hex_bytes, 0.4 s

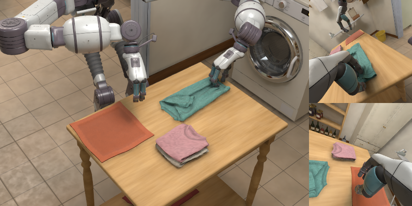R -30 1147 1352, -1 100 -1, 15 -1 -99, 30, tips 21 33 154, 30 83 155, 6 84 155. L 337 1251 1579, -4 100 -3, 78 5 62, 30, tips 21 -33 153, 30 -83 155, 6 -83 154. Base. Camera 2073, 2 66 75, 100 -3 0

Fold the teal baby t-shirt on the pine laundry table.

800800800800800800BEE8008008008008008008008008008007FF805800800800DAF7FF7A78018008667F48008517FB800800800
